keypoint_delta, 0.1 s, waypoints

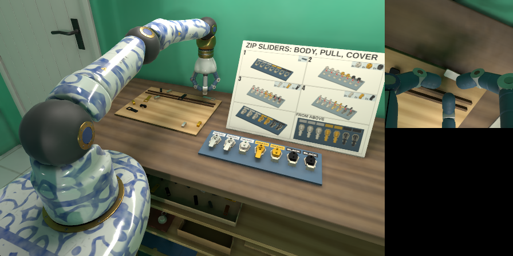R 44 460 929, -1 100 -1, 85 1 -53, 23, tips 0 -20 133, 17 10 133, -16 9 132. Base. Camera 496, -1 57 82, 100 2 0

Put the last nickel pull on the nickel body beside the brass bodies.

R501524501496499503506499501t500500500i501500500m499500500 B500499500
